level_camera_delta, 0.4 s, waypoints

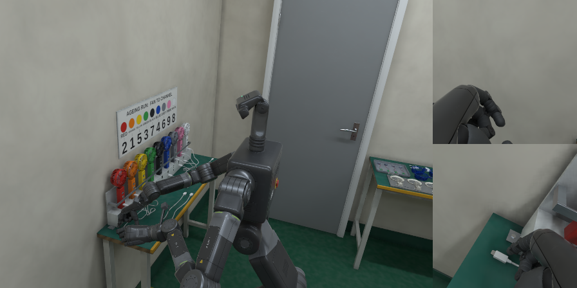R -361 991 1270, -2 96 -28, -94 7 32, 64, tips 15 -7 124, 15 101 125, 7 43 74, -10 40 66, -21 39 60. L -309 861 1057, -54 67 52, 84 34 43, 9, tips 17 -30 107, 18 -65 108, 7 -44 74, -10 -40 66, -21 -39 59. Base. Camera 1023, 3 38 92, 100 -7 0

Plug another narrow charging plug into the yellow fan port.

R525514489500500500499t500500500i500500500m500501499r500500500l500499500 L500500500500500500499t500500500i500500500m500500500r500500500l500500500 B500500500
